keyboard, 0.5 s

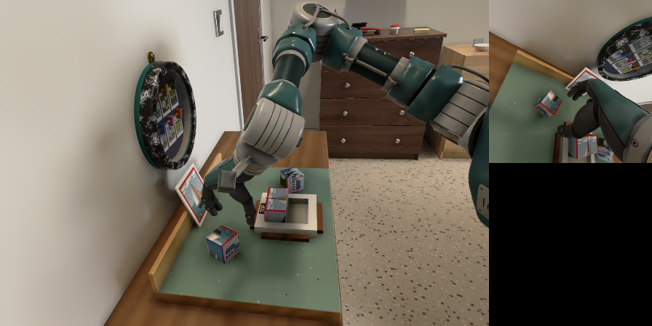R -54 369 491, 8 99 12, -84 0 54, 65, tips 15 6 125, 24 87 126, 6 86 126, -10 40 66, -22 39 59. Camera 478, -4 47 88, 100 8 0

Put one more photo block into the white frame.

> a18 f10 s19 k6 e5 j4
